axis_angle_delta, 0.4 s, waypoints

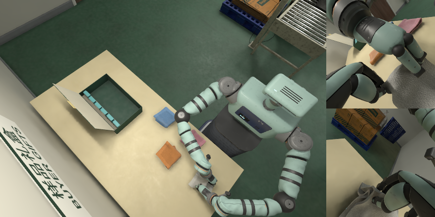R 471 53 88, 0 -1 -100, 0 100 -1, 5, tips 14 33 103, 20 50 104, 4 53 104. L 549 53 88, 0 0 -100, 0 100 0, 0, tips 10 -39 101, 15 -50 105, 4 -43 102. Base. Camera 766 -162 1257, -34 -23 -91, -69 72 7

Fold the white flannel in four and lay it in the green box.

right position: -0.3 2.5 2.7; rotation: 0.49 0.30 0.81 0.1; gripper: 0.0; thumb: 0.2 2.2 -1.0; index: -0.3 -1.4 -0.6; middle: 0.0 -0.7 -0.3
left position: -0.3 2.3 2.7; rotation: -0.08 0.97 0.25 0.1; thumb: 0.6 -1.8 -1.0; index: 0.2 2.0 -0.8; middle: 0.0 0.2 -0.1
